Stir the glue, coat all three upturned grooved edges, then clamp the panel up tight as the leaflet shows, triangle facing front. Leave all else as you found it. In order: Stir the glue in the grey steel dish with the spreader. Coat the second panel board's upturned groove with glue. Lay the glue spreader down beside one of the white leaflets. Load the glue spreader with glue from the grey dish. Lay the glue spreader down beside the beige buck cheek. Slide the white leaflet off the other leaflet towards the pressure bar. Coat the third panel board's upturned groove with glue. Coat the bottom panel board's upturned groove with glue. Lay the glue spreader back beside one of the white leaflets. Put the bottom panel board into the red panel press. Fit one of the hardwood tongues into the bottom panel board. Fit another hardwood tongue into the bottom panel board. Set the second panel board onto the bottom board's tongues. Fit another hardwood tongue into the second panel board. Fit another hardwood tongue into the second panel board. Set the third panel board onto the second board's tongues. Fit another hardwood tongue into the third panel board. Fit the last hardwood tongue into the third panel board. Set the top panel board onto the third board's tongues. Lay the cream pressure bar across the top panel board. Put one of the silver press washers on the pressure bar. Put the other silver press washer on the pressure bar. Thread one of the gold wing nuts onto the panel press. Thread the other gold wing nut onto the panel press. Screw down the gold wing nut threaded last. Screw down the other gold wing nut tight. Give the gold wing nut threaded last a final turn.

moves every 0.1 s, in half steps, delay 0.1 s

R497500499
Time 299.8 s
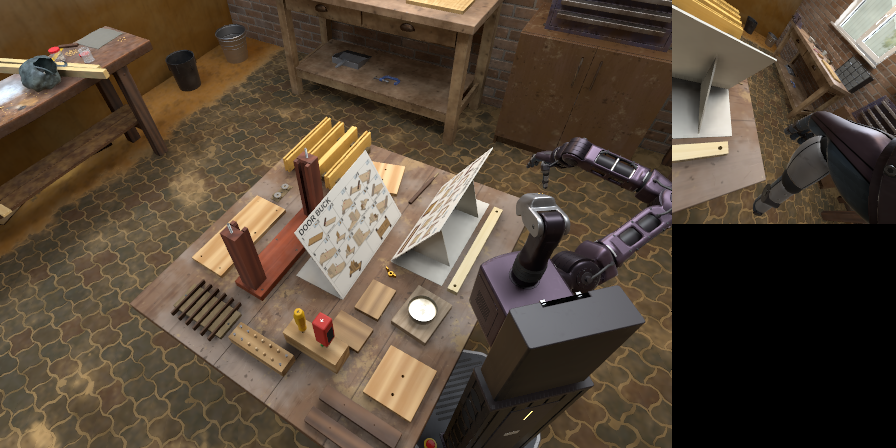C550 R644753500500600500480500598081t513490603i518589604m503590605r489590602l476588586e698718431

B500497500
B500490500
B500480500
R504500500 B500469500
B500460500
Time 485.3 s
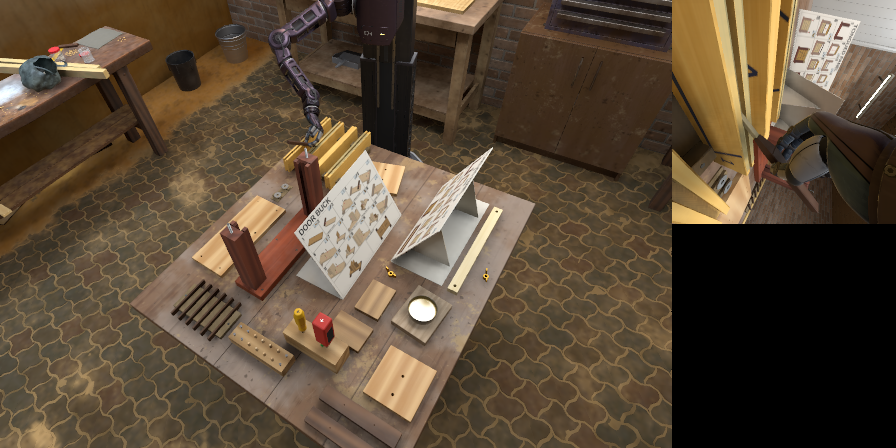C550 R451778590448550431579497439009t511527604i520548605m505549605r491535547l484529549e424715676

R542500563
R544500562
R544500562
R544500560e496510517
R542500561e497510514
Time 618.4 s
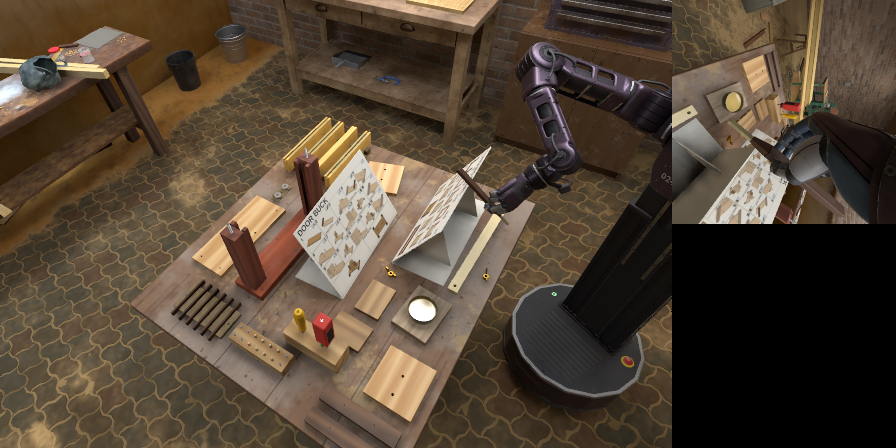C550 R589713438453573549440515421009t513529604i520551605m505551605r492535548l484530549e619651500

B441466529
B439464531
B439463532
B438463532
B440464530
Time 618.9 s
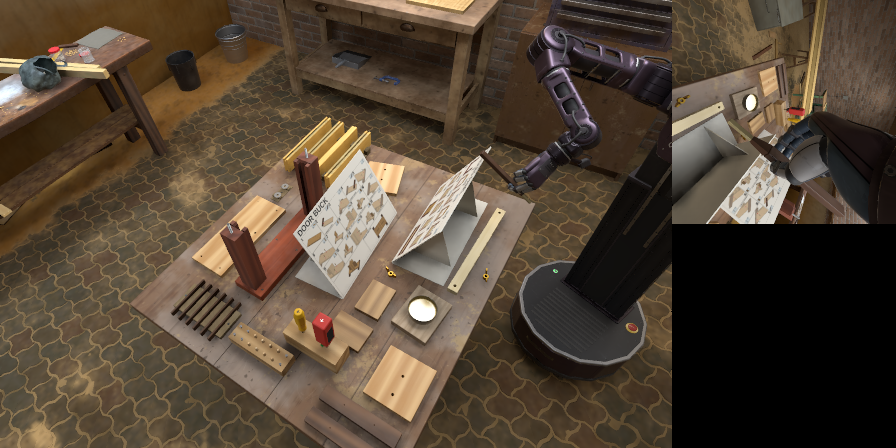C550 R608713457448573544450515415009t513529604i520551605m505551605r492535548l484530549e631651521

B442466529
B444467528
B449470526
B453472524
B459476521
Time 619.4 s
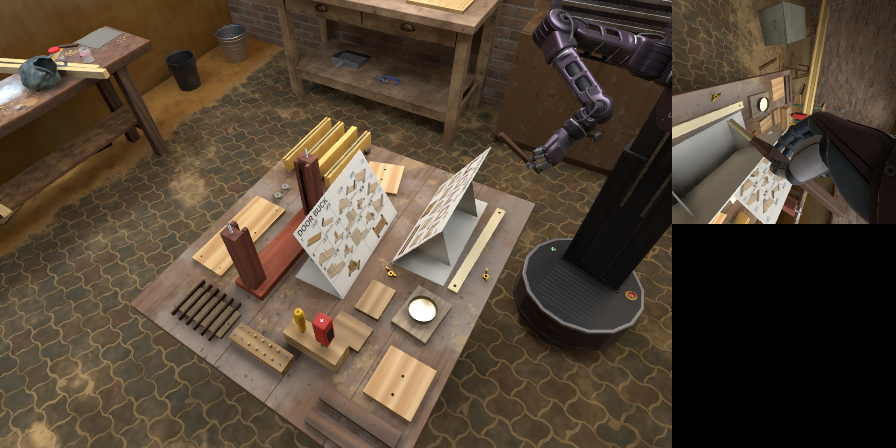C550 R623713474444573538458515411009t513529604i520551605m505551605r492535548l484530549e638651538

B464479518
B471483514
B478488511
B486492507
B493496503
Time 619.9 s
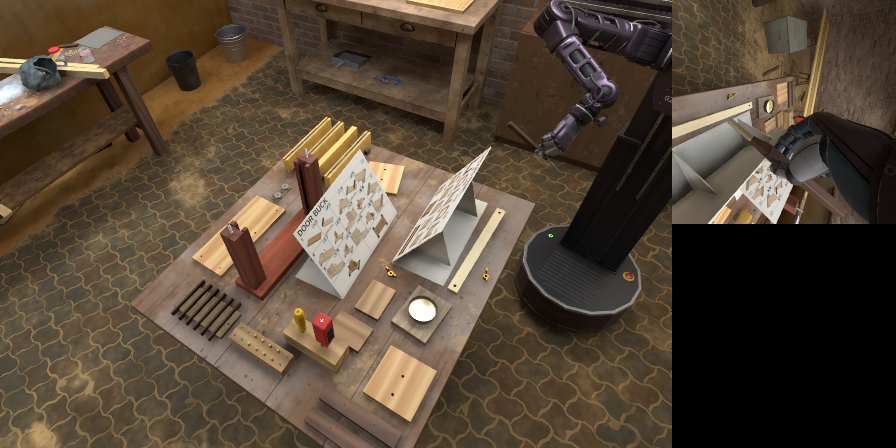C550 R631713487441573535464514408009t513529604i520551605m505551605r492535548l484530549e643651551

hold
hold
hold
hold
hold
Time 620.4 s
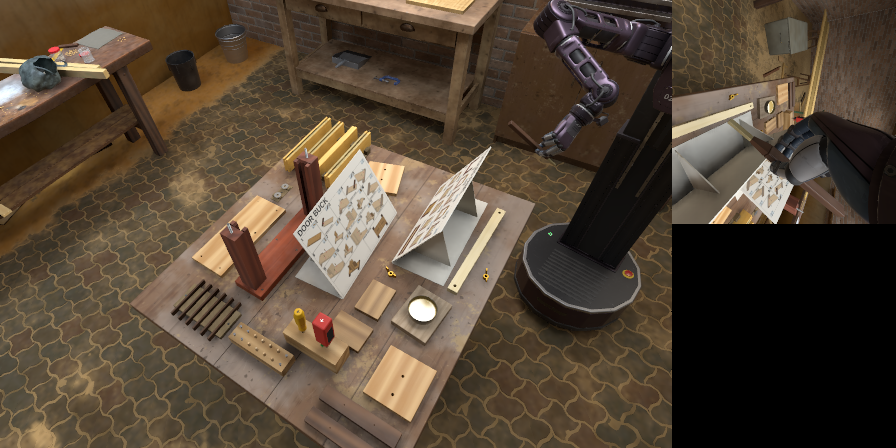C550 R632713486441573535464515408009t513529604i520551605m505551605r492535548l484530549e643651552

hold
B499498501
B498495502
B497491504
B495488505
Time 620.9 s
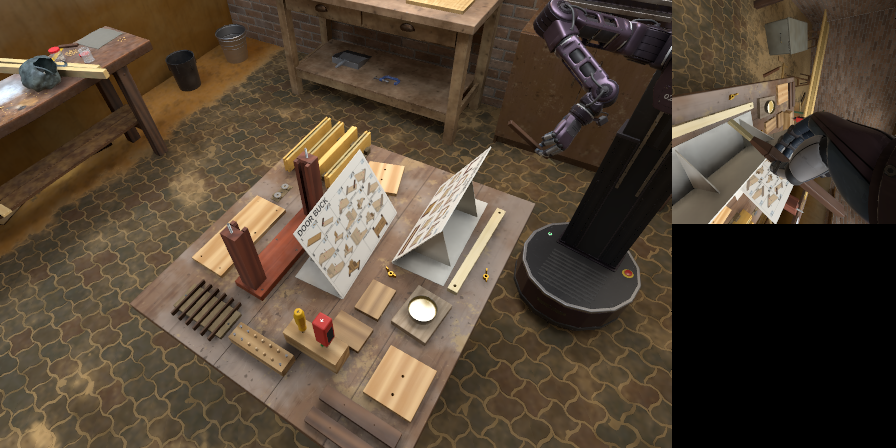C550 R631713487441573535464515408009t513529604i520551605m505551605r492535548l484530549e642651553

B494485507
B493482508
B492479509
B491476510
B489473512
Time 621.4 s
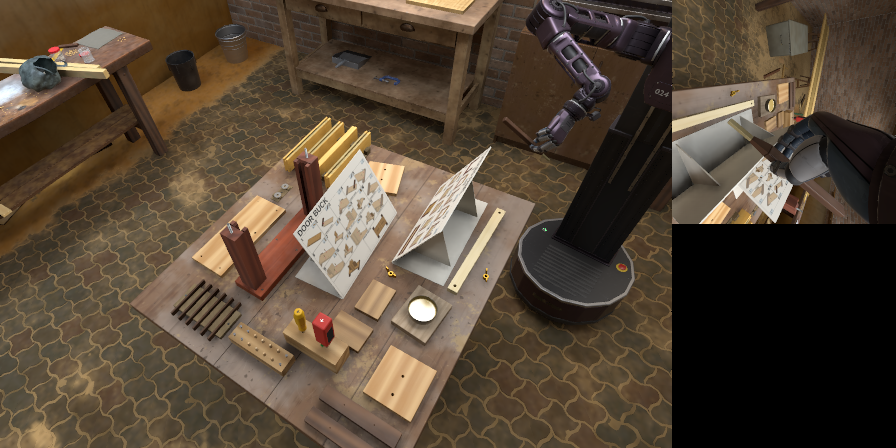C550 R629713492440573533467515407009t513529604i520551605m505551605r492535548l484530549e639651557

B488471513
B487468515
B487464516
B486461517
B485460518
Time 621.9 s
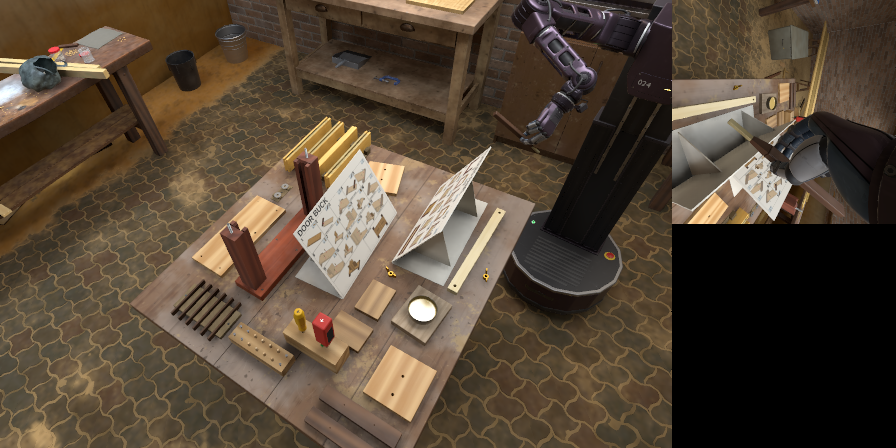C550 R624713501439573530471515405009t513529604i520551605m505551605r492535548l484530549e630651567

B483457519
B482454520
B482452521
B481450522
B481447523
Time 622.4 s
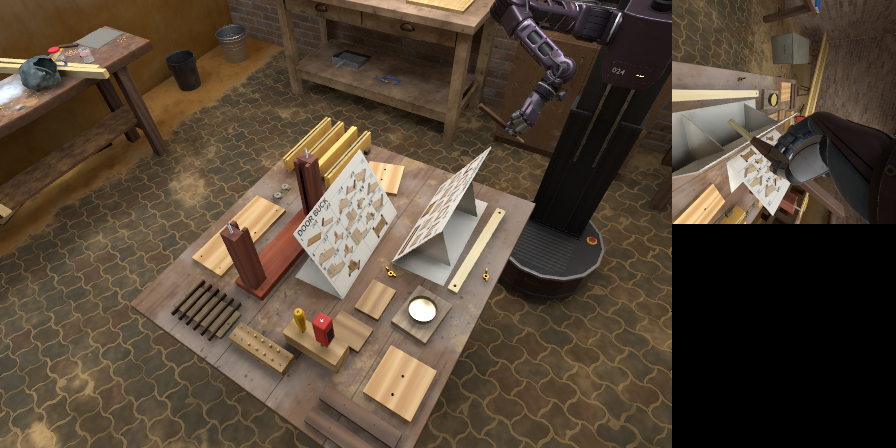C550 R615713514437573525478515404009t513529604i520551605m505551605r492535548l484530549e617651580

B480446524
B479444525
B478442526
B478441526
B478439527
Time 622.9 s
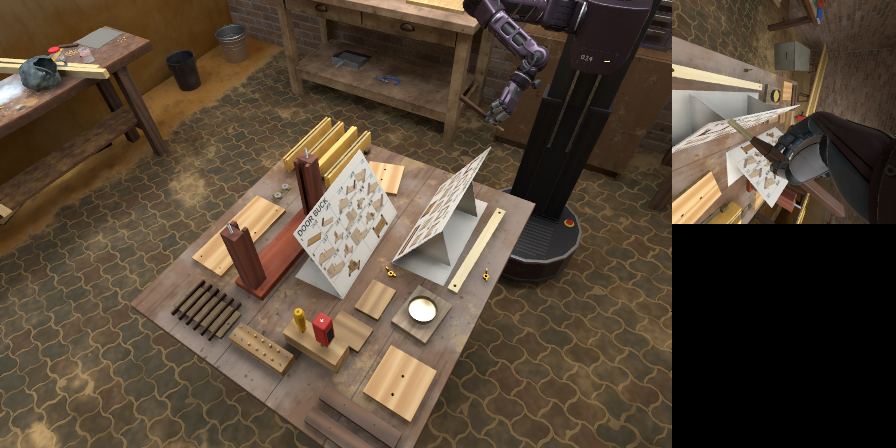C550 R602713530434573519488515402009t513529604i520551605m505551605r492535548l484530549e595651598

B477438527
B477437528
B476437528
B476435529
B475433529
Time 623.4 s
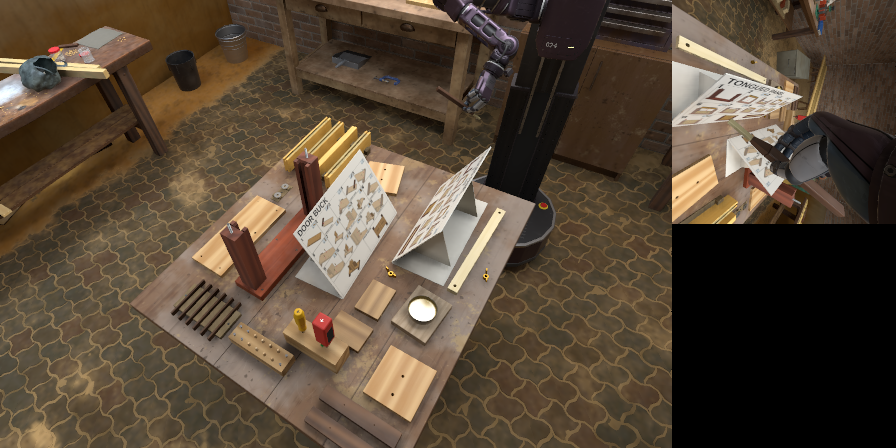C550 R586713545433573512498515401009t513529604i520551605m505551605r492535548l484530549e572651612

B476433529
B476434529
B475432530
B475433530
B475433530
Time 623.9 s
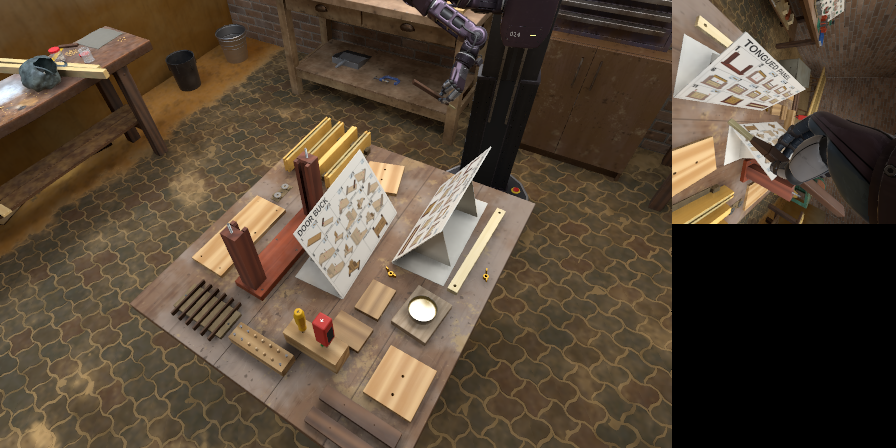C550 R568713560432573505509515402009t513529604i520551605m505551605r492535548l484530549e547651624

B475432530
B476433529
B476433529
B475434529
B476436529
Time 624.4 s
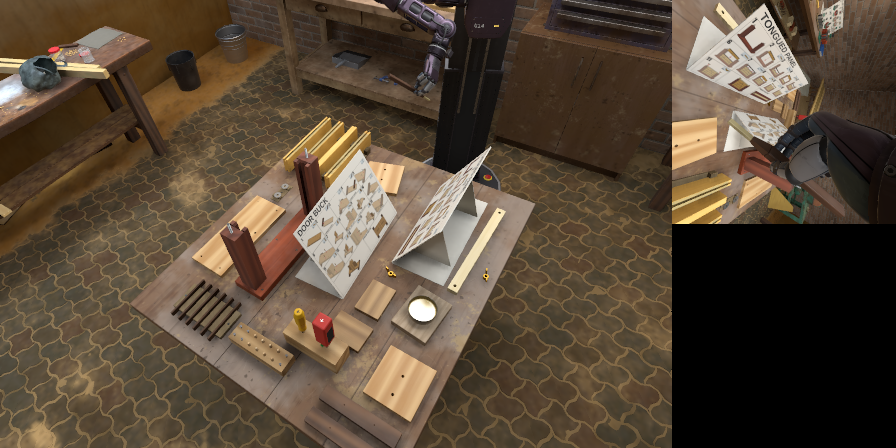C550 R550713571432573498519515403009t513529604i520551605m505551605r492535548l484530549e526651633

B476436529
B477437528
B477438527
B478440526
B478442526
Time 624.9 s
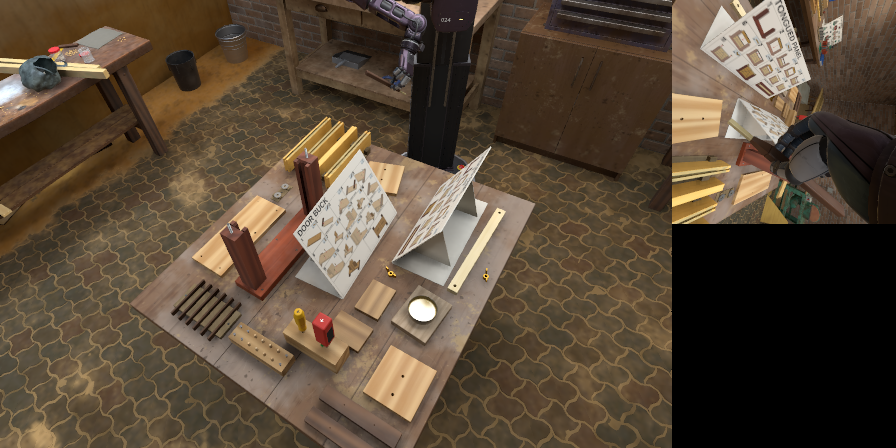C550 R531713582432573491529515405009t513529604i520551605m505551605r492535548l484530549e500651640

B479443525
B479444525
B480447524
B481449523
B481451521
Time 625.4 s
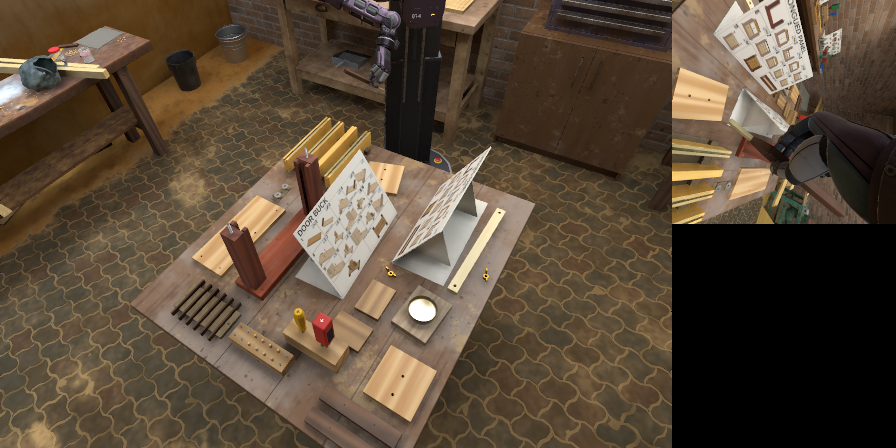C550 R513713589434573484538515409009t513529604i520551605m505551605r492535548l484530549e476651644

B482452521
B483455520
B484457519
B485461517
B486462517
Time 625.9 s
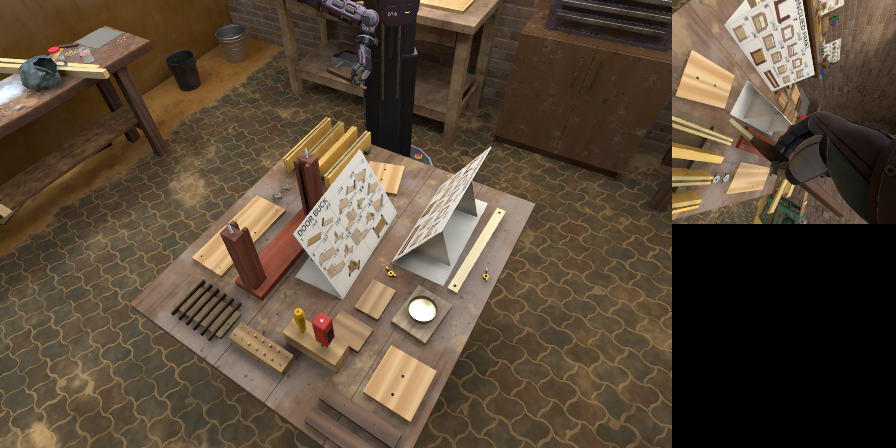C550 R496713594435573479545515412009t513529604i520551605m505551605r492535548l484530549e454651645

B486465516
B487468514
B489471512
B490474511
B491477510
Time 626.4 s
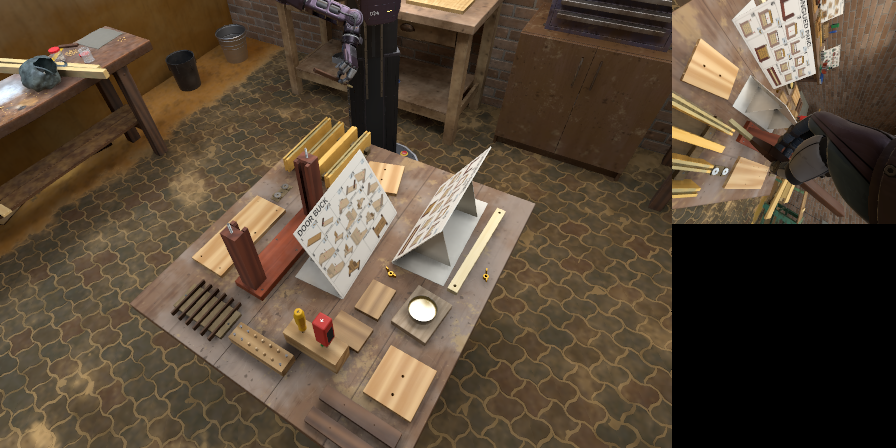C550 R485713596436573476550515414009t513529604i520551605m505551605r492535548l484530549e442651645

B492480509
B494483508
B495486507
B496490505
B497493503
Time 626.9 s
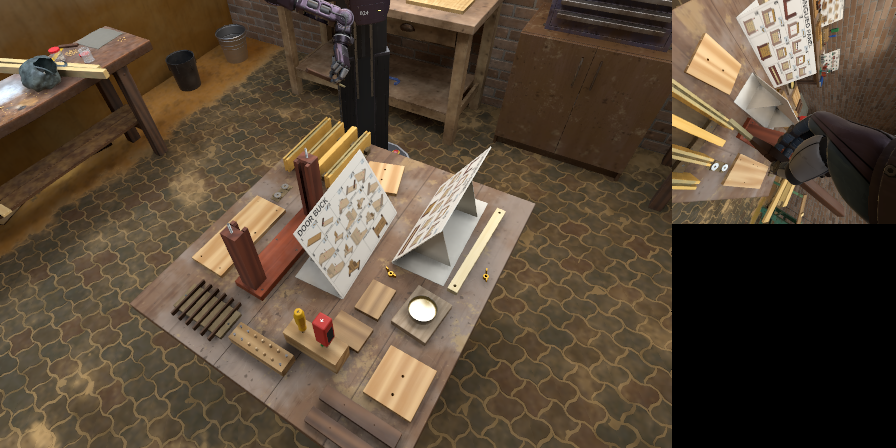C550 R479713597437573474552515416009t513529604i520551605m505551605r492535548l484530549e434651645

B498495502
hold
hold
hold
R493540520498494501500
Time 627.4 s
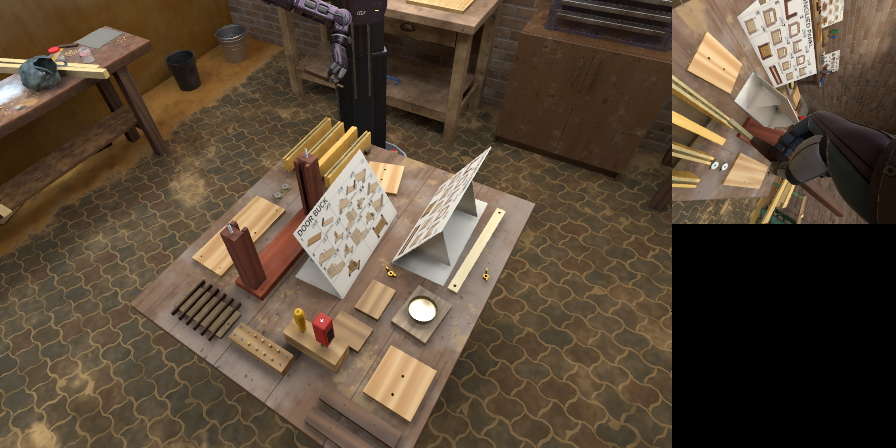C550 R478713597437573473553515416009t513529604i520551605m505551605r492535548l484530549e433651645

R481580540498488501500
R474604549497482499500
R474604547497482497500e464564512
R475604545497482497500e461576520
R470602544495482498500e450590535
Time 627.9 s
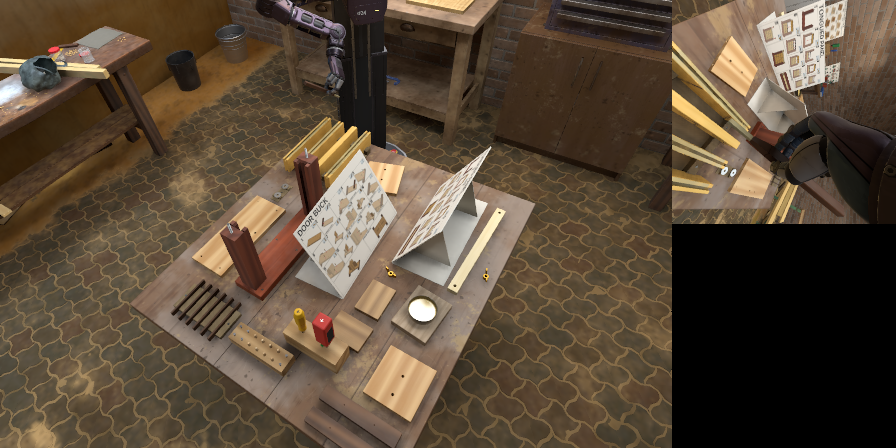C550 R473731605441573466561513422009t513529604i520551605m505551605r492535548l484530549e426663646

R460596551491484499500
R450586559486486502500e440592571
R454576572484488502500e443590583
R456568584482490503500e453578586
R466562593481490501500e465560574
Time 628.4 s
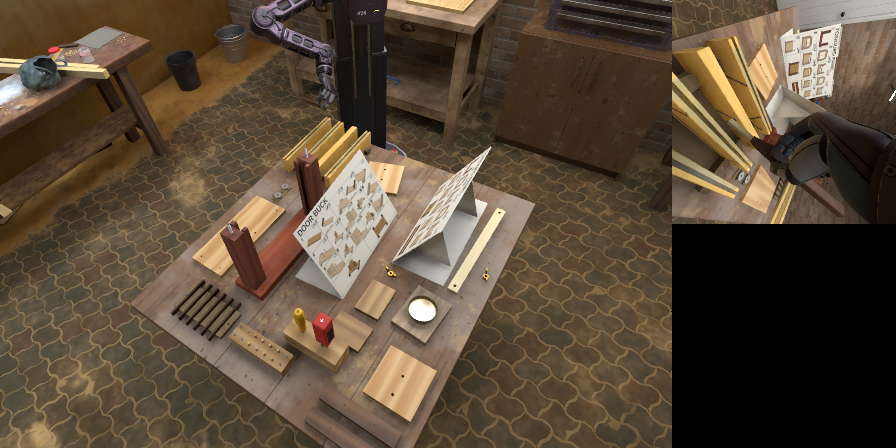C550 R463754618446569452571507430009t513529604i520551605m505551605r492535548l484530549e413685659

R476558591483490500500e481552559
R487556565487494501500e493548537
R494548533494498500500e503538518
R500532511
hold
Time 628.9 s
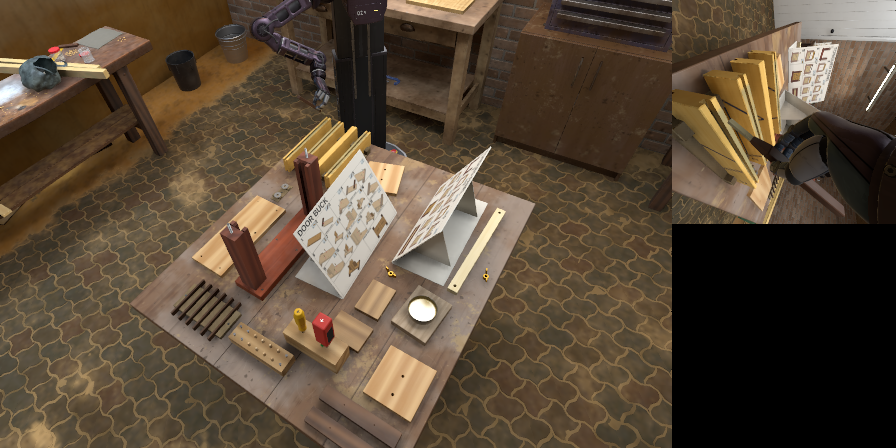C550 R457769635449562441575499434009t513529604i520551605m505551605r492535548l484530549e409699672

hold
hold
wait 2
R502500499
R501500497
hold
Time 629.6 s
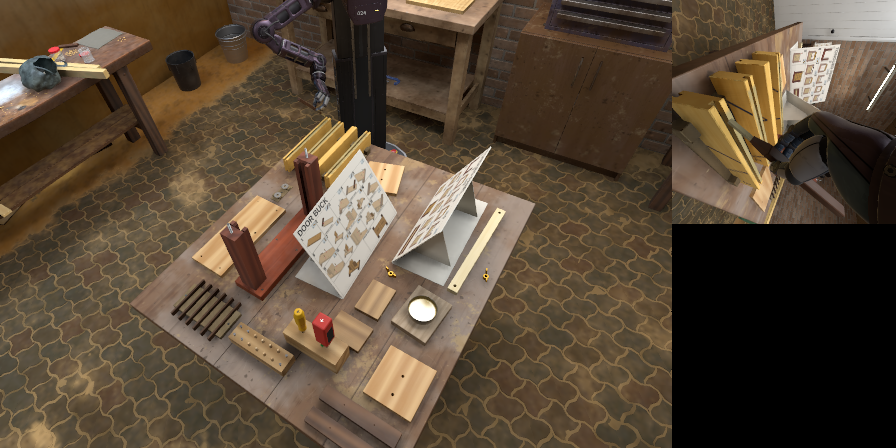C550 R457770635449563441575499434009t513529604i520551605m505551605r492535548l484530549e409699672

R502500499
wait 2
R502510499500498500500
R502520499
R503526501e507518501
R500524496e503516507
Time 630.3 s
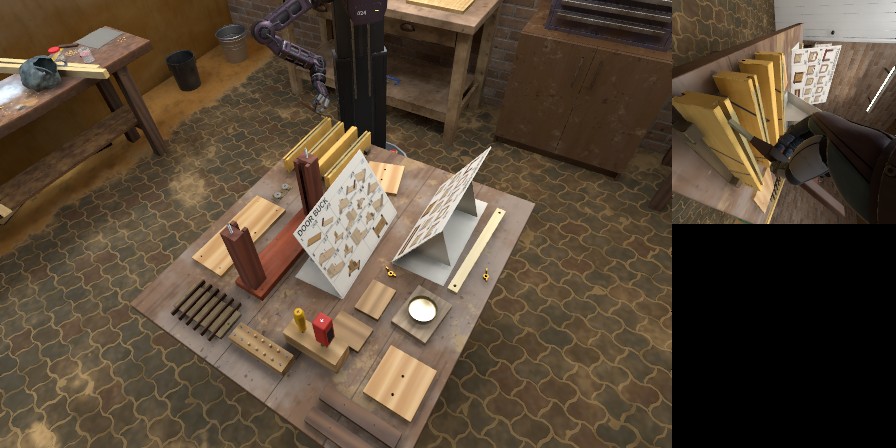C550 R457773635449563441575499434009t513529604i520551605m505551605r492535548l484530549e410700671

R480516465e491498516
R456506434
R442500414
R437498409
R440498410
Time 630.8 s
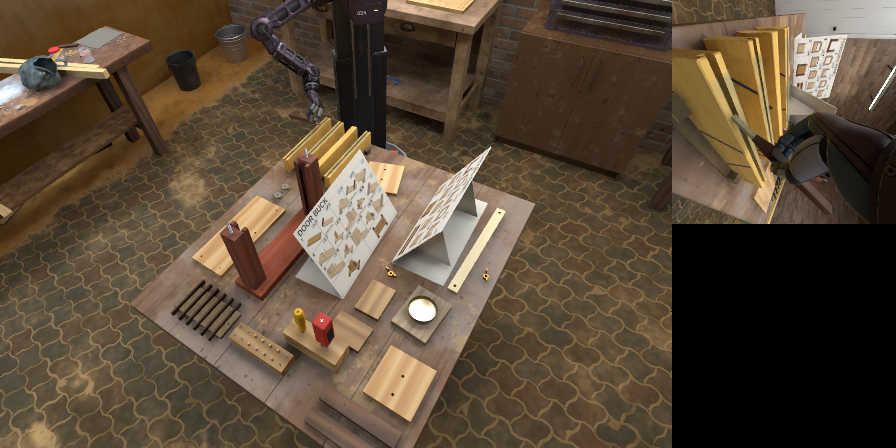C550 R447776619449563441575499434009t512529604i520550605m505551605r492535548l484530549e408697673

R440498410
R440498410
R441498412
R443498413
R445498417
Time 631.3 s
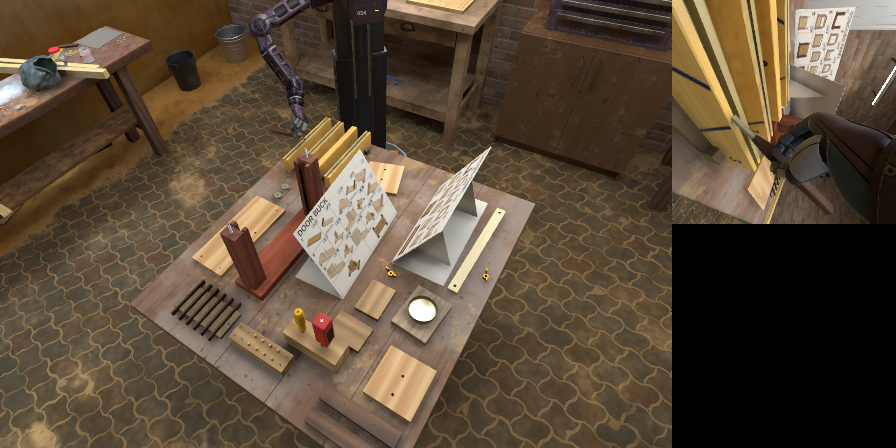C550 R433776599449563441575499434009t512529604i520550605m505551605r492535548l484530549e408695672

R449498421
R451498427e520510470
R455498430
R459496437
R471498455
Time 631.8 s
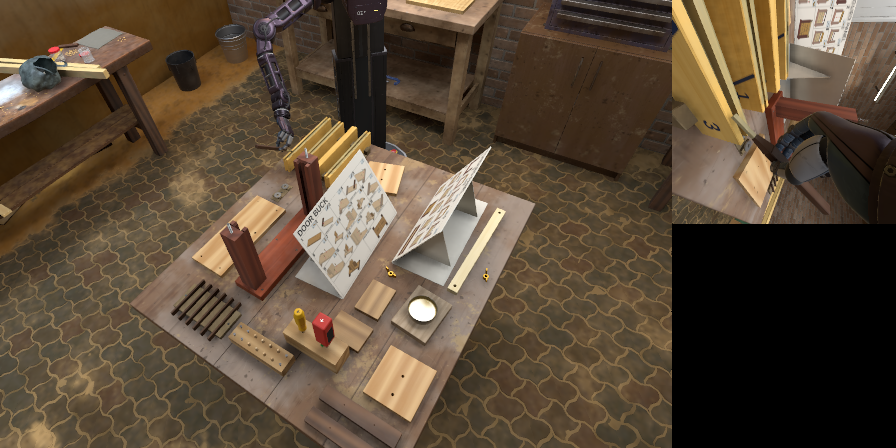C550 R420776579449563441575499434009t512529604i520550605m505551605r492535548l484530549e413698665

R485498480
R510498515498500501500
R531496544
R542498561
R545500564
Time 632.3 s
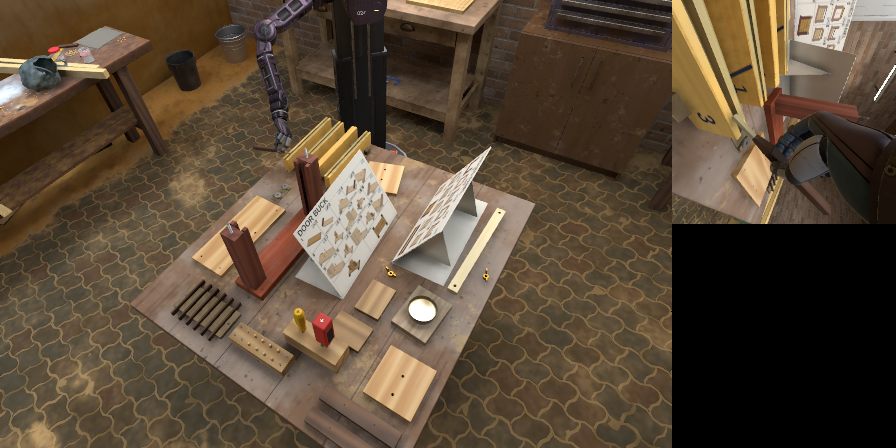C550 R421775582449562441575498434009t512529604i520550605m505551605r492535548l484530549e412698666

R544500562
R544500560
R542500561
R542500561
R542498561
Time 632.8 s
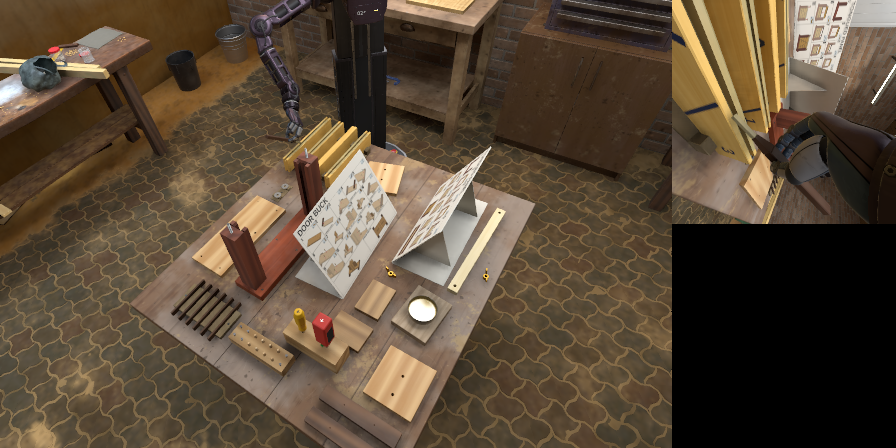C550 R432775597449562441575498434009t512529604i520550605m505551605r492535548l484530549e409695671

R544498560
R544500560e496498506
R544500560
R543500558
R542500561
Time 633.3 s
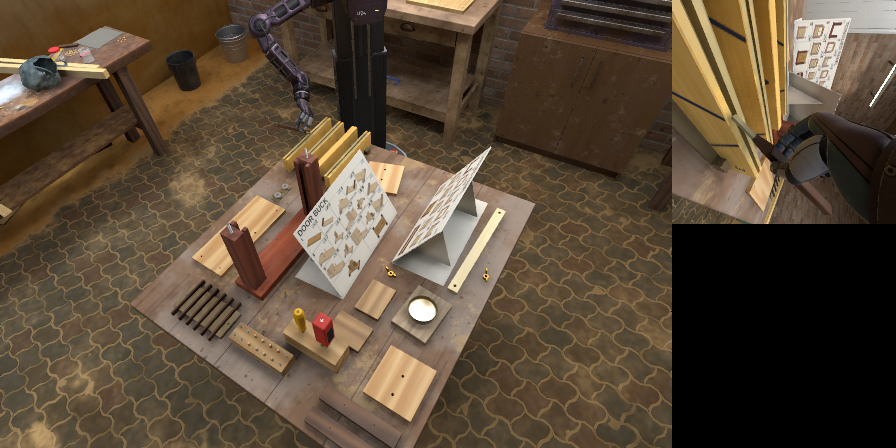C550 R441775611449562441575498434009t512529604i520550605m505551605r492535548l484530549e408695673

R542500561
R544500560
R544500560
R543500558
R544500560
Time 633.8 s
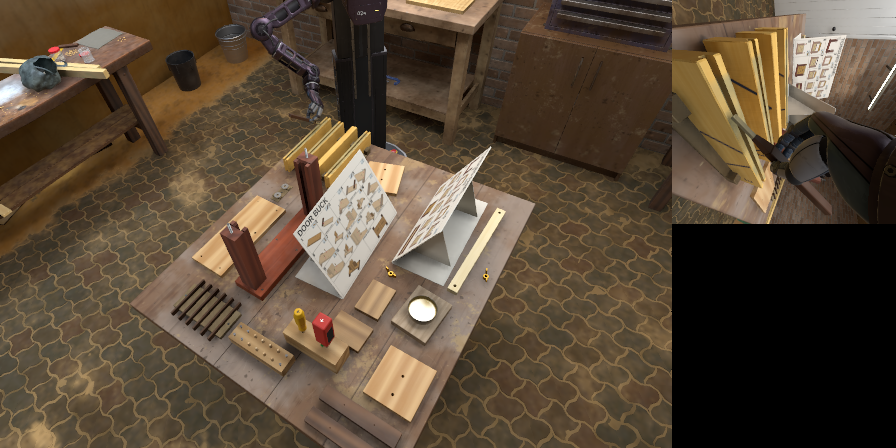C550 R452775627449562441575498434009t512529604i520550605m505551605r492535548l484530549e409700674

R539500555
R528500536
hold
hold
hold
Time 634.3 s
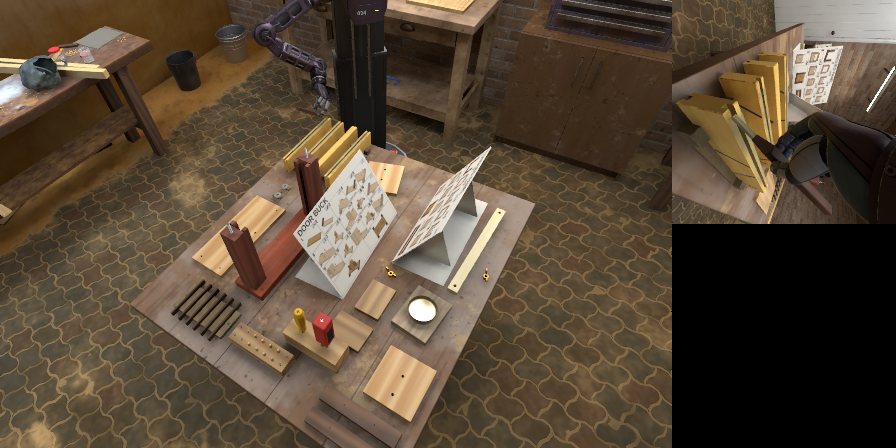C550 R457775635449562441575498434009t512529604i520550605m505551605r492535548l484530549e410703674

hold
R476500467
R452500433
R437500413
R437498409
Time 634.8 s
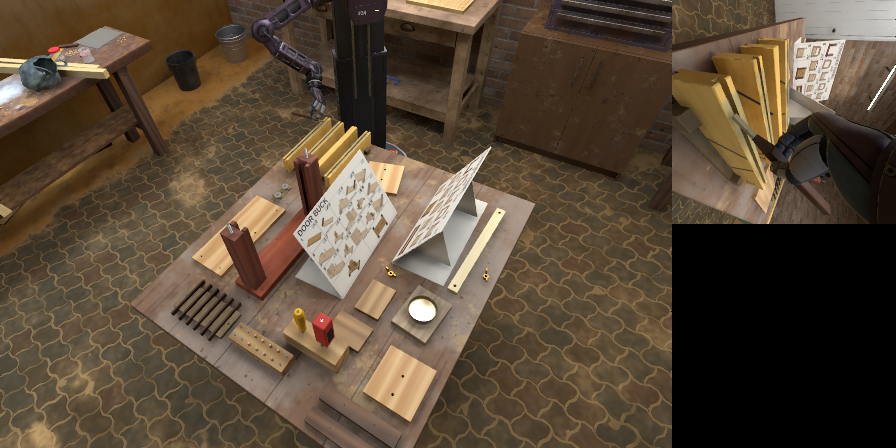C550 R451775626449562441575498434009t512529604i520550605m505551605r492535548l484530549e409700674

R440498410
R442498409
R441498412
R440498410
R443498413
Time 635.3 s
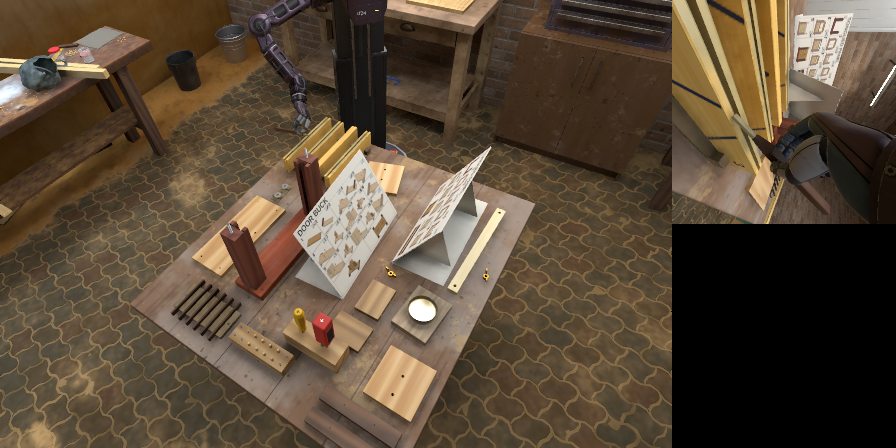C550 R435775604449563441575499434009t512529604i520550605m505551605r492535548l484530549e408696673

R445498417e515502472
R449498421
R451498427
R455498432
R460498438
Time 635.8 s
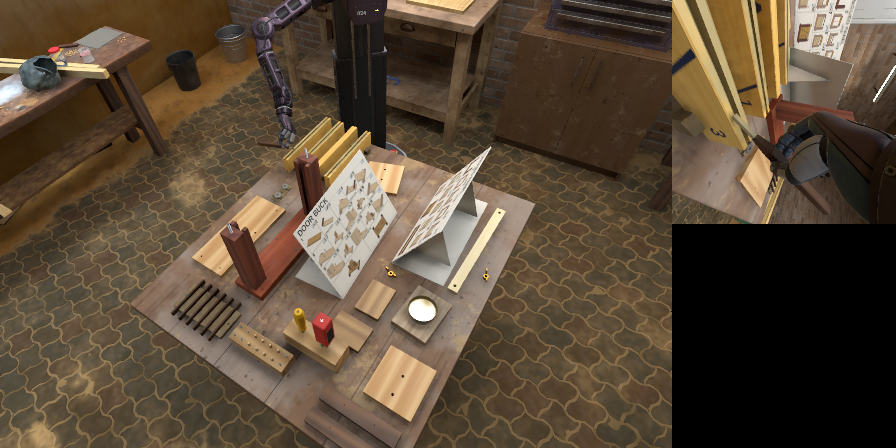C550 R422776583449563441575498434009t512529604i520550605m505551605r492535548l484530549e411697667

R471498455
R487498479
R512498514
R531498544
R540498562
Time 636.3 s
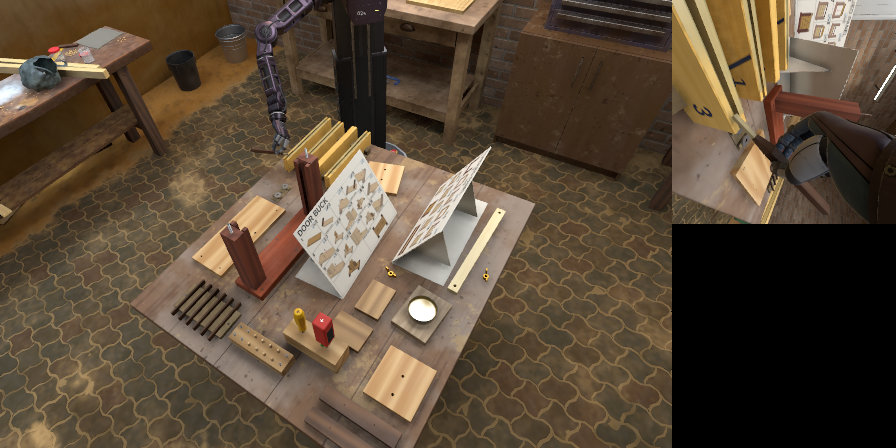C550 R418775577449563441575498434009t512529604i520550605m505551605r492535548l484530549e414700664

R542498563
R544500562
R544500560
R542500561
R544498560
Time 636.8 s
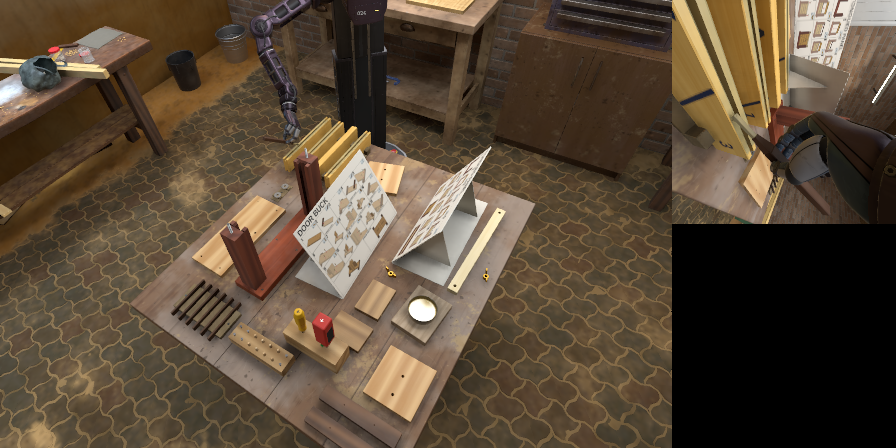C550 R429775594449562441575498434009t512529604i520550605m505551605r492535548l484530549e409696671

R542498561
R544500560
R542500561
R542500561e498500505
R541500559e501504502
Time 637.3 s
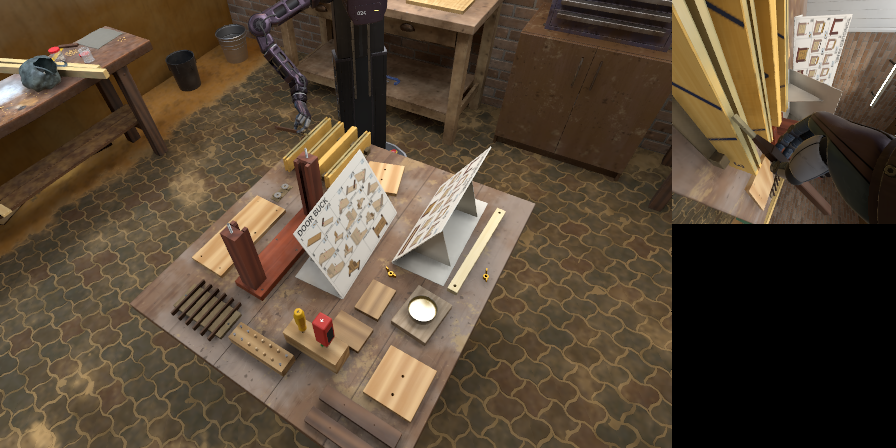C550 R438775608449562441575498434009t512529604i520550605m505551605r492535548l484530549e407696674

R545500558e501506502
R544500560
R544500560
R542500561
R543500558
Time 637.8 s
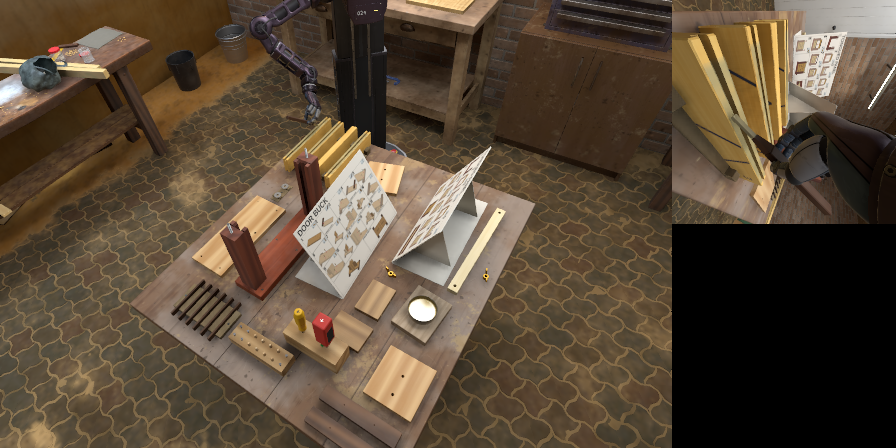C550 R449775623449562441575498434009t512529604i520550605m505551605r492535548l484530549e408697674

R544500560
R539500555
R526500537
hold
hold
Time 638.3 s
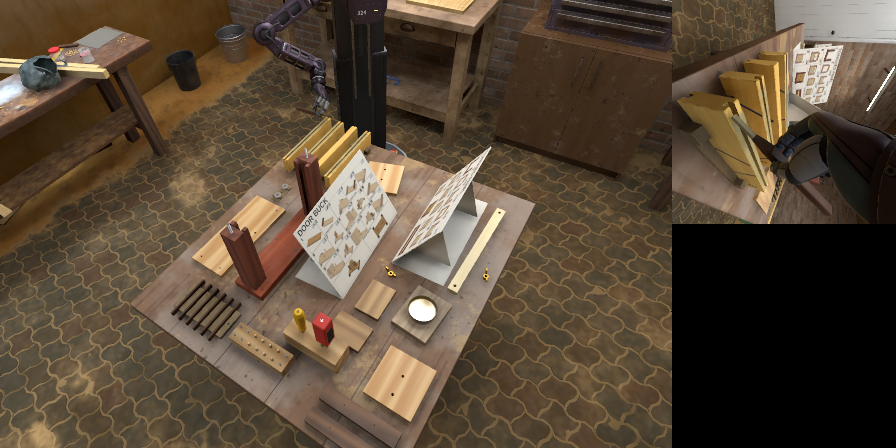C550 R457775635449562441575498434009t512529604i520550605m505551605r492535548l484530549e410703675

R502500499
hold
R503488501
R503468501
R505450496500498500500
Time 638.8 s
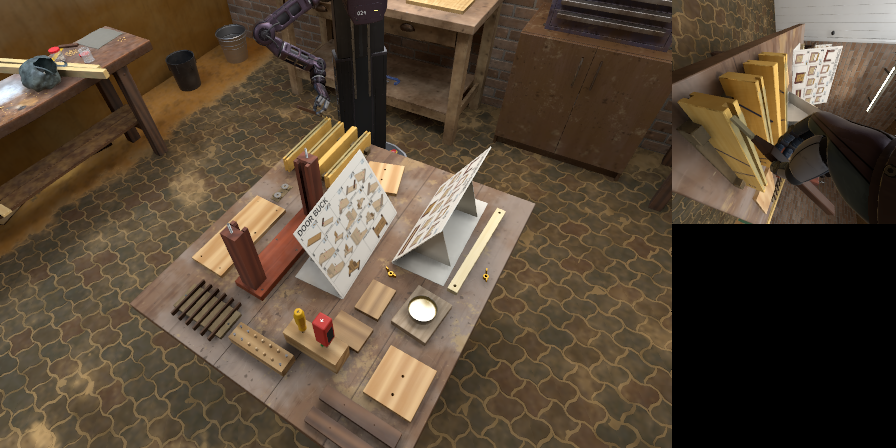C550 R457773635449563441575498434009t513529604i520551605m505551605r492535548l484530549e409702675

R509442490502496499500
R521440472504494494500
R537440448507492491500
R552440430506490489500
R556440426504492490500e509480464
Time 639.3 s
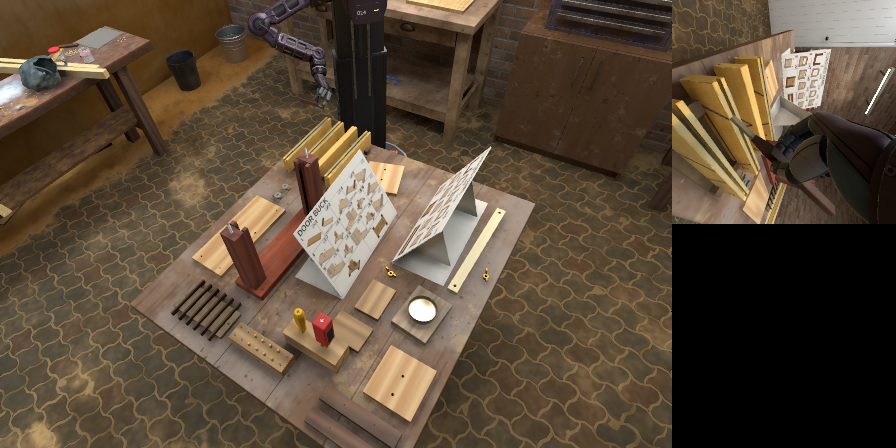C550 R463758626456567441579497438009t513529604i520551605m505551605r492535548l484530549e407694675

R560436429504492490500
R560432435507490491500
R550442452506490493500
R528470478503494497500
hold
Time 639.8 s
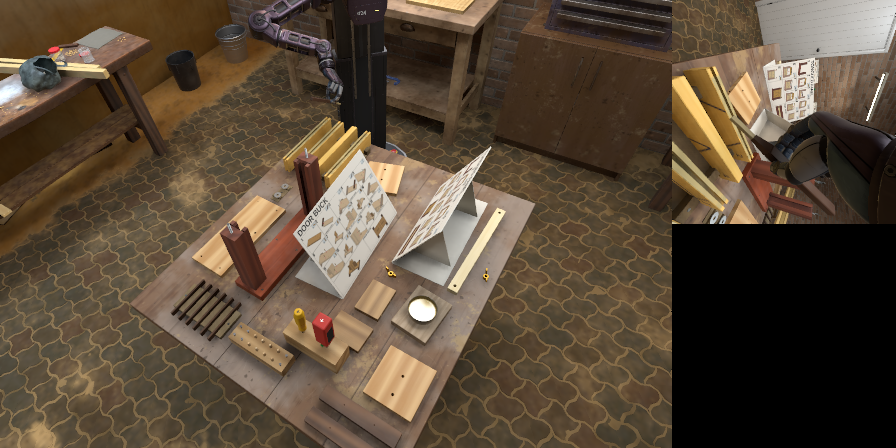C550 R475745613464573441582495444009t513529604i520551605m505551605r492535548l484530549e410691667

hold
hold
hold
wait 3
R503504501
R503518501e498516501
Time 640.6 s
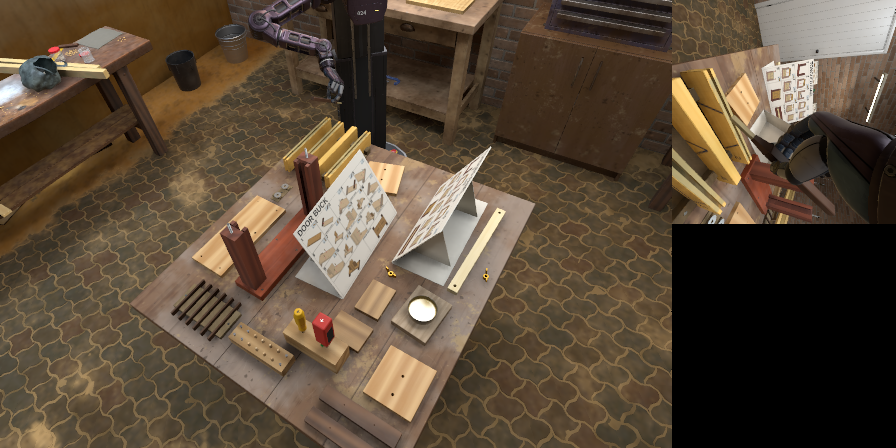C550 R476745613465573441583494444009t513529604i520551605m505551605r492535548l484530549e410691666

R503534501e499534503
R503550501e498544501
R501554502e500546500
R503550501e500548500
R503546501e499548503
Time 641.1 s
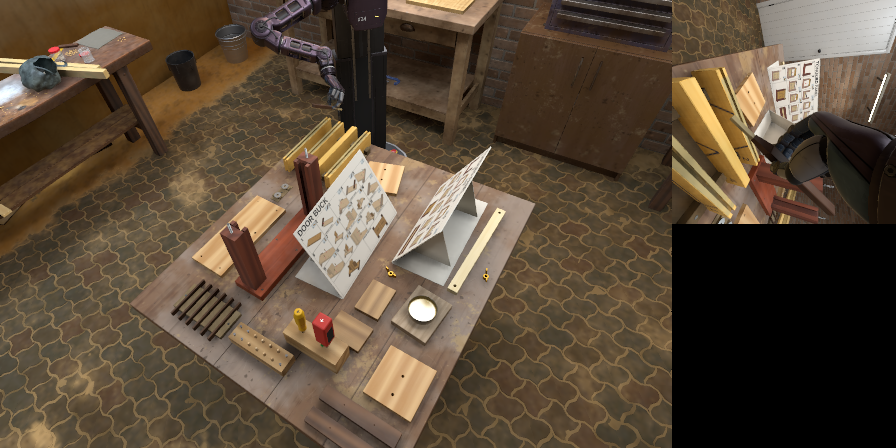C550 R475754613465573441582494444009t513529604i520551605m505551605r492535548l484530549e410699666

R503538501e497542503
R502522499e497530503
hold
R503500501
hold
